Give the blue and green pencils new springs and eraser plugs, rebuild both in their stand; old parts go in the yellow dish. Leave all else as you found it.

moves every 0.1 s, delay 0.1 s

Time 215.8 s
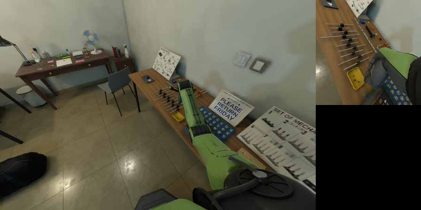C545 R542643394492598484543517589000t518536607i519554608m506544567r490541560e548609309 E483545

R501548503500496500500
R500542502501496500500
R500534501501497500500
R500524500500498500500
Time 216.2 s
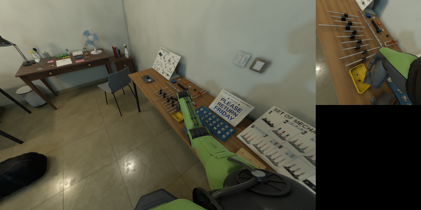C545 R542663395493598484538518591000t518536607i519554608m506544567r490541560e546610307 E483545

R500514500500498500500
R500506500
hold
hold
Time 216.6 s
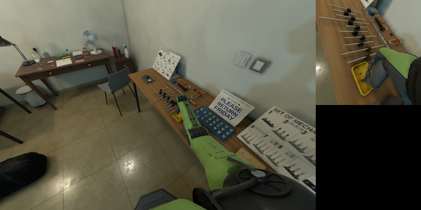C545 R542670395494598483535518592000t518536607i519554608m506544567r490541560e545610307 E483545

hold
R501506500
R501513500500499500500
R501517499500498500500
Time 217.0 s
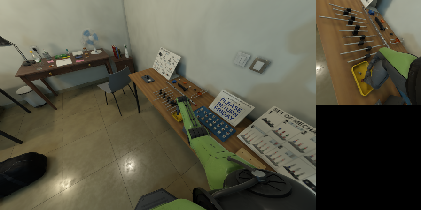C545 R542672395494598483535518592000t518536607i519554608m506544567r490541560e545610307 E483545

R501518499
R501515499500499500500
R500510500500499500500i500499500
R500505500t500501500
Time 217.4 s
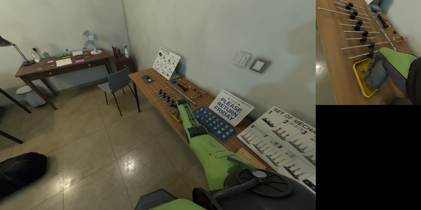C545 R543678395494598483533518593000t518536607i519554608m506544567r490541560e544609308 E483545

Rt500499500i500501500
Rt500497500i500502499
Rt500496499i500504499
Rt500495500i499504500
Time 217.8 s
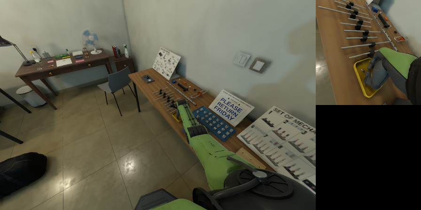C545 R543679395494598483533518593001t518534607i519556608m506544567r490541560e544609309 E483545

Ri499507500m500500502r500499503
Rt500498500r500499505
Rm500500502r500499505
Rm500500502
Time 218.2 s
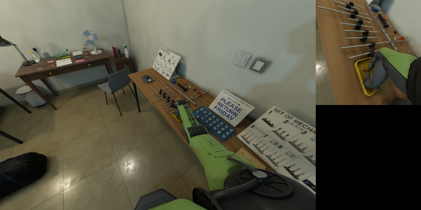C545 R543679395494598483533518593008t518530606i518562608m506544569r490540563e544609309 E483545

Rm500500502r500500502
Rm500500502
Rm500500502
Rm500500502
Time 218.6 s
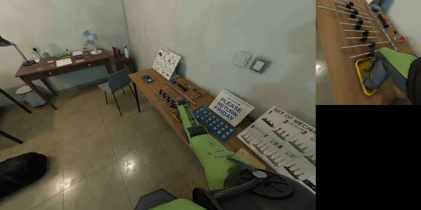C545 R543679395494598483533518593009t518530606i518563608m506544571r490540566e544609309 E483545

Rm500500502
Rm500500502
hold
hold
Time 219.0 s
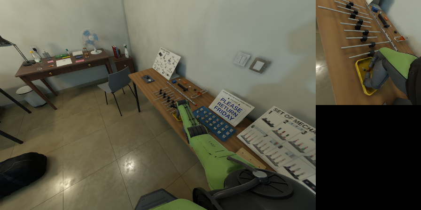C545 R543679395494598483533518593008t518530606i518563608m506544573r490540566e544609309 E483545

hold
R500492500500501500500
R500484500500502500500
R500473499500503500500
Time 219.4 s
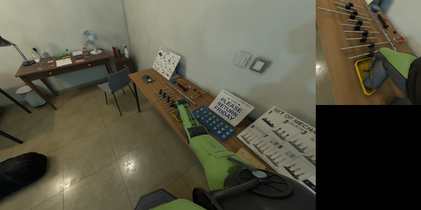C545 R543677395494598483534518592008t518530606i518563608m506544574r490540566e544609308 E483545

R500464499500504500500
R499455500500504500500
R499451499500504500500
R498450498500504500500
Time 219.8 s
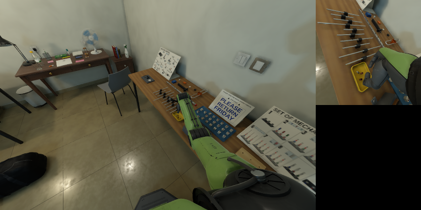C545 R543661395493599484539517591009t518530606i518563608m506544574r490540566e547611307 E483545

R497453497500503500500
R497459498
R497465498499501500500
R498472498
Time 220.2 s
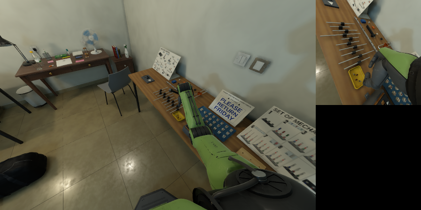C545 R542642394493599485542517589009t518530606i518563608m506544574r490540566e548609308 E483545

R498480499
R499489499
hold
R500500500
